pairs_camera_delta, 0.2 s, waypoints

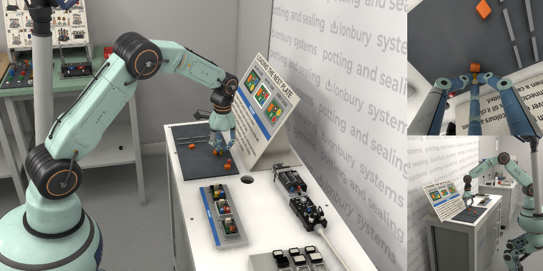R 63 42 1438, -1 85 53, 73 -36 59, 8, tips 0 -12 146, 11 6 147, -10 5 147. Base. Camera 845, 0 -85 -53

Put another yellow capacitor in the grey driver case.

position x=+0 y=-19 z=-21 grip=-8 thumb thumb_x=+0 thumb_y=+3 thumb_z=-1 index index_x=-7 index_y=-3 index_z=-3 middle middle_x=+7 middle_y=-3 middle_z=-3 | base forward=+0 left=+0 turn_left=+0.0
